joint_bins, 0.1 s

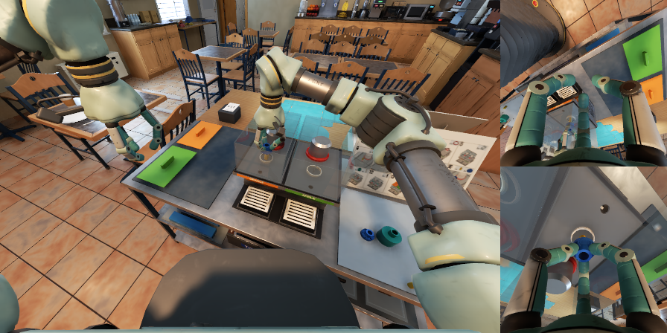R joints 94 15 -81 76 -134 126 123, 563 -58 248, 0 0 -100, 28 96 0, 19, tips 0 -17 146, 15 9 146, -16 10 146. L joints 114 51 -83 113 -117 136 83, 408 254 364, 1 0 -100, 37 93 0, 30, tips 0 23 147, 20 -11 147, -20 -12 147. Torso joints 360. Base. Camera 107 1 616, 69 0 -72, 0 -100 0

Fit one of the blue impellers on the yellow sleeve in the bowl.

128 129 128 129 128 128 128 7 128 128 128 128 128 128 128 128 128 128 128 128 128 128 128 128 54 128 128 128 128 128 128 128 128 128 128 128 128 128
